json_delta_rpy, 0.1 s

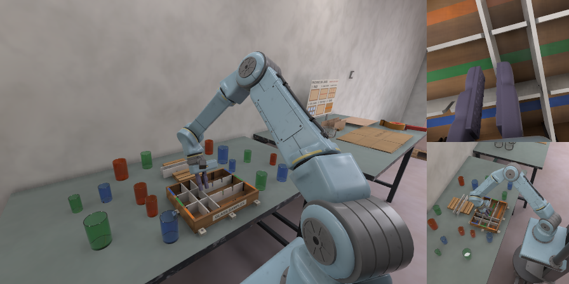R 508 0 71, -46 3 -89, 5 100 1, 13. Base. Camera -4 315 476, 76 -54 -35, -58 -82 1

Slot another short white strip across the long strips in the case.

{"arm": {"position": {"x": 12.3, "y": -1.8, "z": 3.5}, "rotation": {"roll": 0.0, "pitch": 0.0, "yaw": -3.9}}}
